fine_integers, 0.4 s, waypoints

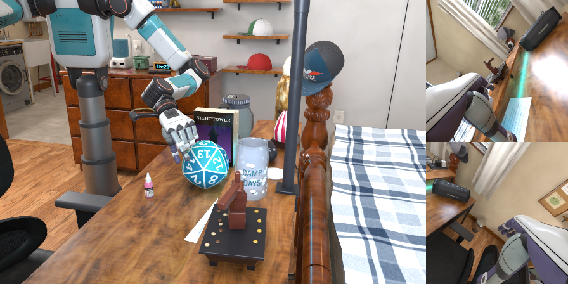R 623 49 470, 0 0 -100, 100 0 0, 93, tips 15 -10 122, 21 103 119, 4 105 123, -13 105 119, -28 101 98. L 436 534 158, 22 37 -91, -75 -53 -39, 64, tips 15 10 122, 15 -103 119, 6 -36 87, -8 -31 78, -18 -33 70. Camera 1240 827 515, -91 -24 -34, -25 97 0
62259,4915,47019,-22205,-22216,12,9310,1483,-971,12204,2128,10338,11906,394,10507,12291,-1256,10536,11947,-2838,10149,9843,43559,53378,15791,-24187,12077,-413,6443,1473,981,12220,1502,-10308,11857,574,-3615,8664,-848,-3127,7850,-1825,-3252,7031

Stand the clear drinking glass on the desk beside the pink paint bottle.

62255,4910,47017,-22204,-22217,12,9310,1481,-970,12205,2128,10337,11907,393,10506,12291,-1256,10535,11947,-2838,10148,9844,45366,57299,17189,-20924,13865,4080,6453,1478,996,12233,1509,-10322,11841,622,-3646,8594,-848,-3117,7819,-1792,-3256,7046
